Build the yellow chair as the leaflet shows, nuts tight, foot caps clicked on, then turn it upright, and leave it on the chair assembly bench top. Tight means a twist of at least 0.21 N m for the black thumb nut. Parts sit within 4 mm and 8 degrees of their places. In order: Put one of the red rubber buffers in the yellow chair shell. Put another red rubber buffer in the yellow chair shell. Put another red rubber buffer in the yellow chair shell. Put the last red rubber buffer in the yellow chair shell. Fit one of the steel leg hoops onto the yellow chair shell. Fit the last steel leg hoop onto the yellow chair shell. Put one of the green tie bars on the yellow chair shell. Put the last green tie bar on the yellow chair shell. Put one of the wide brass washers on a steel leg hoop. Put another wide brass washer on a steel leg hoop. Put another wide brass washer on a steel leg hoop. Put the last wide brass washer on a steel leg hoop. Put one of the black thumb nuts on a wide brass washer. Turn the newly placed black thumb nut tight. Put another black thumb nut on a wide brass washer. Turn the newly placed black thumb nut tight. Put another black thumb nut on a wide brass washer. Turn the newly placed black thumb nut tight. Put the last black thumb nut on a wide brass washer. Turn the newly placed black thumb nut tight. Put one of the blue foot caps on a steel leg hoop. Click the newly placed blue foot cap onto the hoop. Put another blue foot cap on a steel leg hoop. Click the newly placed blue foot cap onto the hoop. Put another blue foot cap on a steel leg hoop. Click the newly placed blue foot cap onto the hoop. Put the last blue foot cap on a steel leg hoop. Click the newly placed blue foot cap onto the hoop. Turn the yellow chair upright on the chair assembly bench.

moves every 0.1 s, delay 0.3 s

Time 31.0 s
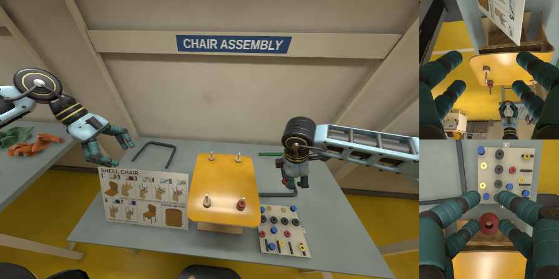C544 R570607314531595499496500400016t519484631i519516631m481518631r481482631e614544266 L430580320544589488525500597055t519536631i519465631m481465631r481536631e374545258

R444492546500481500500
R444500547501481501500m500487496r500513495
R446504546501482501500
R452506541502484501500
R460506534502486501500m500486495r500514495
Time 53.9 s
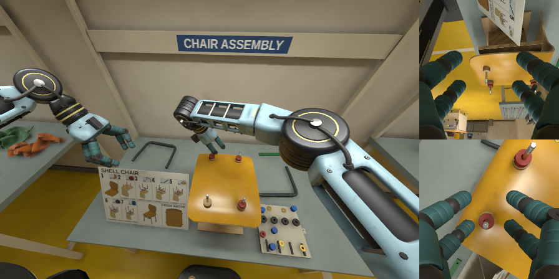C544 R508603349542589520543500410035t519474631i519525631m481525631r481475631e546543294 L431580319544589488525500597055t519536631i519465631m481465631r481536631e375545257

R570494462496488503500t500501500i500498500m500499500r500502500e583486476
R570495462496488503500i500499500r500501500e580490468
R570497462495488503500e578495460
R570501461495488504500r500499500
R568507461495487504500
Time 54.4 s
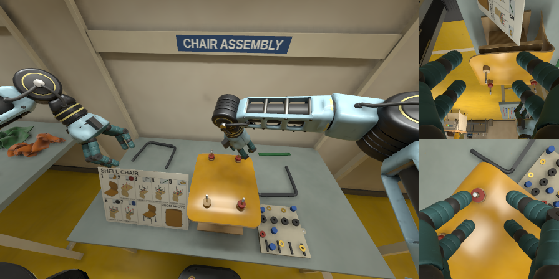C544 R532597337534591524557500418034t519475631i519525631m481525631r481475631e578534290 L430580319544589488525500597055t519536631i519465631m481465631r481536631e374545257

R562519459495485504500
R553533458495484503500
R539547459495484503500
R526558461495485503500
R514565464495486503500e518526475
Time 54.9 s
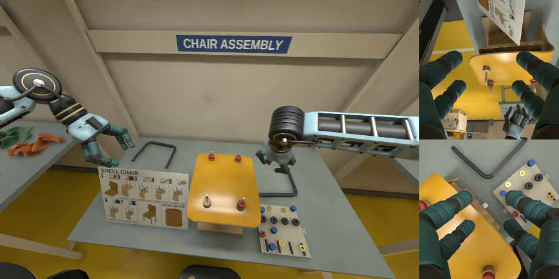C544 R558599322524594525571500430033t519475631i519524631m481525631r481475631e607535272 L430580320544589488525500597055t519536631i519465631m481465631r481536631e374545257

R506568467495486502500
R502570469495487502500r500501500
R500570470495487503500
R500570470496487503500e502531495
R500570470496487503500e501534495
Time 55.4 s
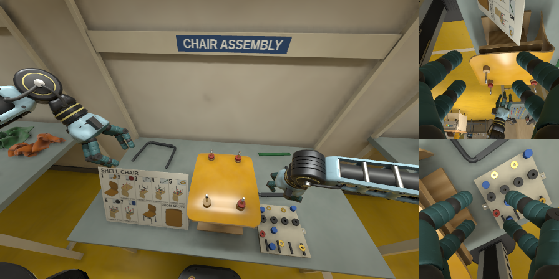C544 R566620310517596524583499444033t519475631i519524631m481524631r481475631e619546257 L430580320544589488525500597055t519536631i519465631m481465631r481536631e374545258

R499571472496487503500e498536498
R497572475496488502500e494533506
R495572482497489502500e487532515
R493570488498491502500e482532520
R492559494498493502500
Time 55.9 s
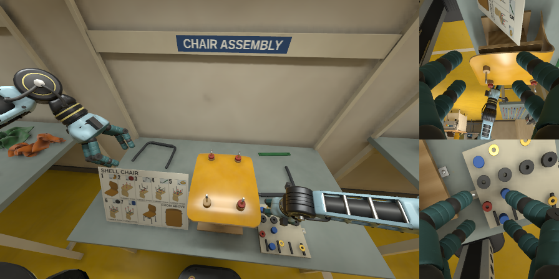C544 R566649298510598520592499460033t519475631i519524631m481524631r481476631e620558256 L430580320544589488525500597055t519536631i519465631m481465631r481536631e374545258

R492546496499495501500
R495528498500497501500
hold
hold
hold
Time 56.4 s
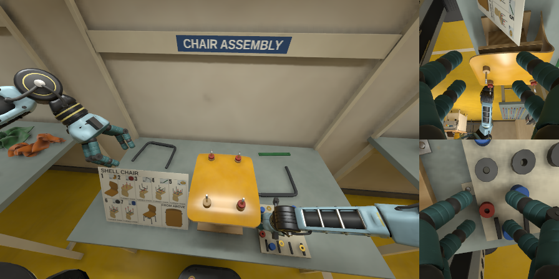C544 R563676293506599516596499472033t519475631i519524631m481524631r481476631e614570263 L430580320544589488525500597055t519536631i519465631m481465631r481536631e374545257

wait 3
R500500500
R499500500
hold
R500500500
hold
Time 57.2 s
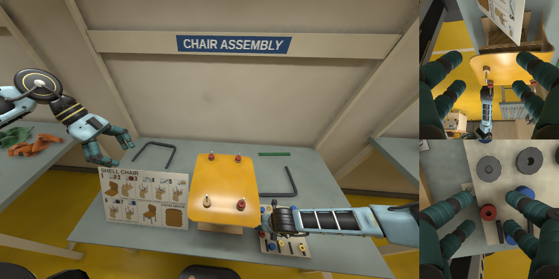C544 R562678294505598517596500473033t519475631i519524631m481524631r481476631e612572264 L430580320544589488525500597055t519536631i519465631m481465631r481536631e374545258

hold
R500508499
R500515499
R500521499
R500522499
R500521499
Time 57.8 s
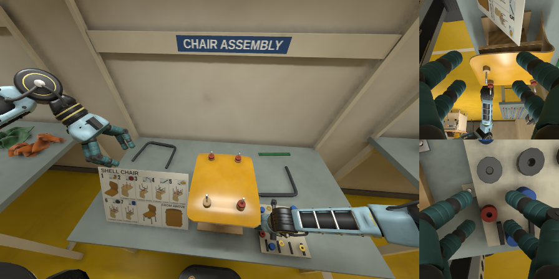C544 R562679294505598517596500473033t519475631i519524631m481524631r481476631e612572264 L430580320544589488525500597055t519536631i519465631m481465631r481536631e374545258

R500518499
R500512498500500500500
R500506499
hold
Rt500505500i500495500m500496500r500505500
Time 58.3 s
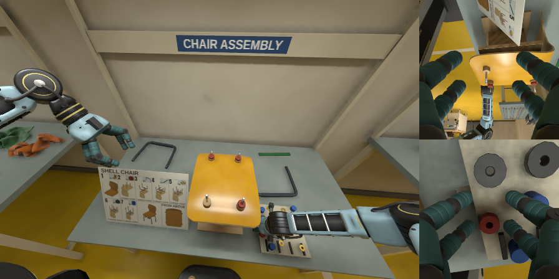C544 R562688294505598517596500473033t519475631i519524631m481524631r481476631e609577266 L430580320544589488525500597055t519536631i519465631m481465631r481536631e374545258

hold
Rt500505500i500495500m500496500r500505500
Rt500504500i500495500m500496500r500504500
Rt500503500m500496500r500503500
Rt500502499i500497499m500497499r500504499
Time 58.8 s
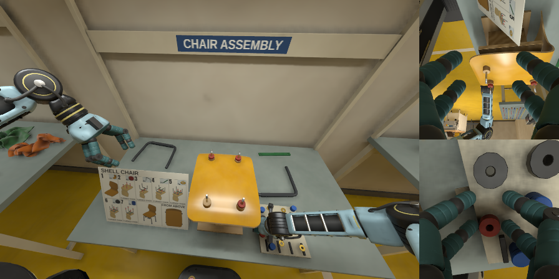C544 R562689294505598517596500473026t519479631i519521631m481522631r481479631e608578266 L430580320544589488525500597055t519536631i519465631m481465631r481536631e374545258

Rt500504498i500493497m500492497r500509497
Rt500504498i500493497m500491497r500510496
Ri500494498
Rr500509497
hold
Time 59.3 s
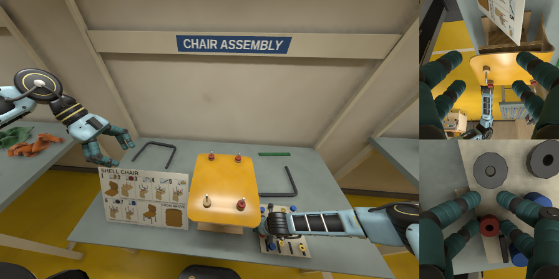C544 R562689294505598517596500473015t519484630i519515630m481519631r481482631e608578266 L430580320544589488525500597055t519536631i519465631m481465631r481536631e374545258

hold
R500490499
R500478499e511491492
R501463500
R502452501
R504441504
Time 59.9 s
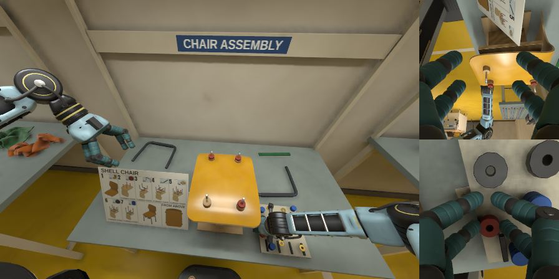C544 R562687294505598517596500473006t519487629i519509628m481519631r481483631e608578266 L430580320544589488525500597055t519536631i519465631m481465631r481536631e374545258

R505434508
R506428510
R506426512
R505424512
R504424513e511470484
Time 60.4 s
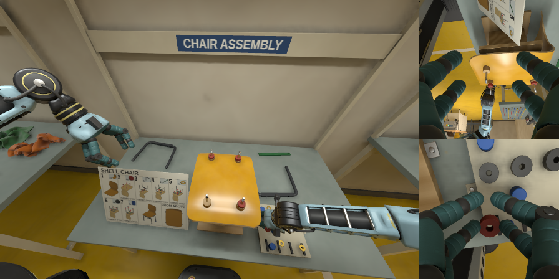C544 R563666295505598517596500473006t519487629i519509628m481519631r481483631e616569260 L430580320544589488525500597055t519536631i519465631m481465631r481536631e374545258

R502424513e508471488
R500424513
R498423514
R496424513
R489424512
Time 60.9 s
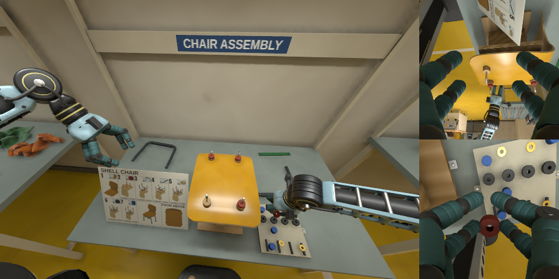C544 R565637301505598517596500473006t519487629i519509628m481519631r481483631e622557252 L430580320544589488525500597055t519536631i519465631m481465631r481536631e374545258

R481428510
R466437507
R451449504e475473544
R438466499e465473553
R429481495e457476557
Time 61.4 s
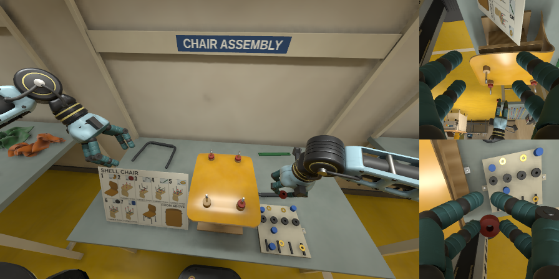C544 R561608306505598517596500473006t519487629i519509628m481519631r481483631e622548252 L430580320544589488525500597055t519536631i519465631m481465631r481536631e374545258

R425494490e449482557
R423500489e441486555
R423504488
R423505488
R424506487
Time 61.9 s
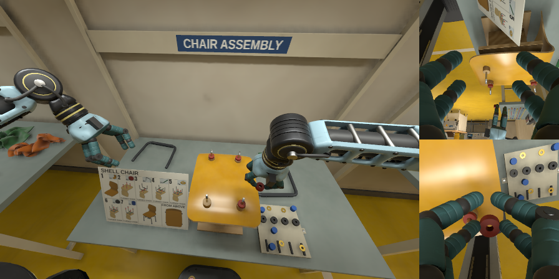C544 R539597306506598517596499473006t519487629i519509628m481519631r481483631e609539272 L430580320544589488525500597055t519536631i519465631m481465631r481536631e375545258

R428505488
R439504489
R453504491
R471502493
R485501496
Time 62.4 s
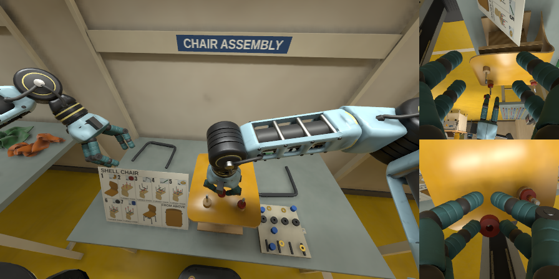C544 R510599302506598516596499473006t519487629i519509628m481519631r481483631e582536289 L430580320544589488525500597055t519536631i519465631m481465631r481536631e375545257

hold
hold
hold
hold
R500497494
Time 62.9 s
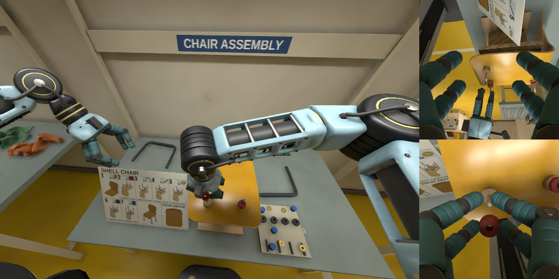C544 R497600300505598517596499473006t519487629i519509628m481519631r481483631e570536293 L431580320544589488525500597055t519536631i519465631m481465631r481536631e375545258

R499495491
R499495491
R500497494
hold
hold
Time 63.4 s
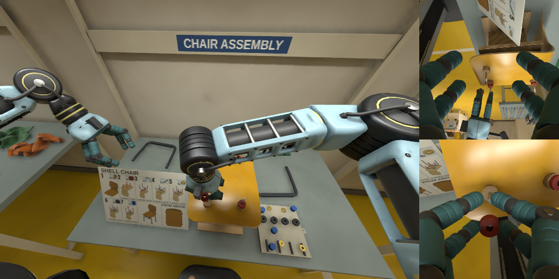C544 R497599299505598517596500473006t519487629i519509628m481519631r481483631e570536293 L431580320544589488525500597055t519536631i519465631m481465631r481536631e375545257

hold
R500497495
R499495491
R499495490
hold
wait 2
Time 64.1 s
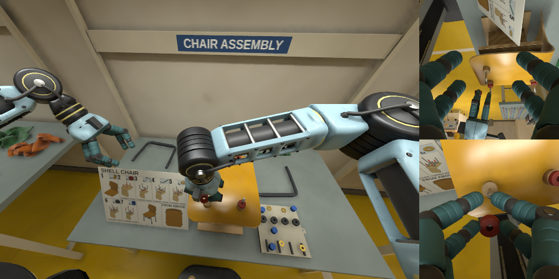C544 R496598297505598517596500473006t519487629i519509628m481519631r481483631e569535293 L431580320544589488525500597055t519536631i519465631m481465631r481536631e375545257

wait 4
R501499498
hold
hold
R503505506
R505511514
R507516520
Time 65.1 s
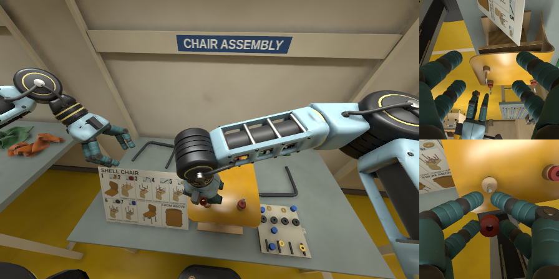C544 R496597296505598517596500473006t519487629i519509628m481519631r481483631e569535293 L431580320544589488525500597055t519536631i519465631m481465631r481536631e375545258

R508517522
R507514517
R505511511
R503508505
R501507501
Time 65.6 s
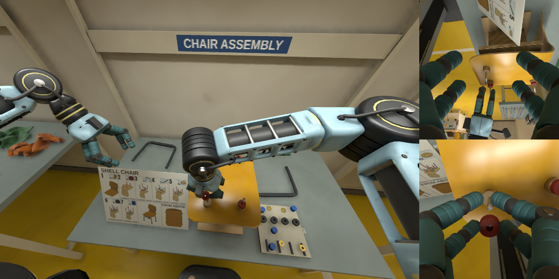C544 R498602302505599516596500473006t519487629i519509628m481519631r481483631e571537293 L431580320544589488525500597055t519536631i519465631m481465631r481536631e375545257

R501507499
R501508499
R501514499
R501521499
R501527498
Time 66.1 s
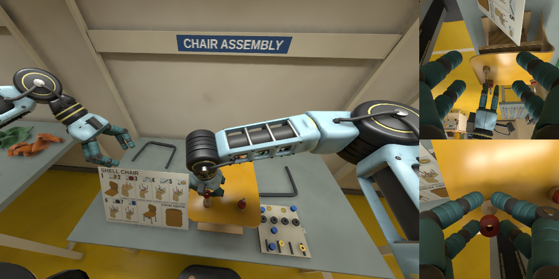C544 R498605304505598517596500473006t519487629i519509628m481519631r481483631e571539294 L431580320544589488525500597055t519536631i519465631m481465631r481536631e375545257

R501529498
R501525498
R501520499
R501512499t500497501i500504501m500495498r500505498
Rt500492502i500511503m500502500r500497500
